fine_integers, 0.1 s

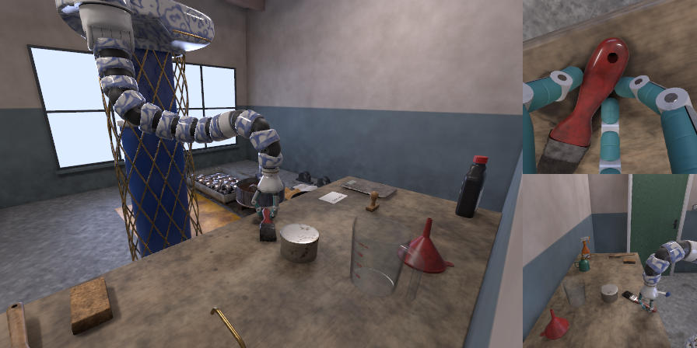R 710 100 15, 2 1 -100, 73 68 2, 27, tips 0 -36 147, 12 7 147, -12 7 147. Camera 1288 -484 419, -70 65 -29, 68 74 1
70997,9957,1529,12471,28694,187,2655,0,-3571,14696,1208,703,14715,-1201,745,14699

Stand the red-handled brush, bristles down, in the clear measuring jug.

70982,9894,1243,12497,28651,273,389,0,-1771,14096,-692,-397,13415,799,-455,13399
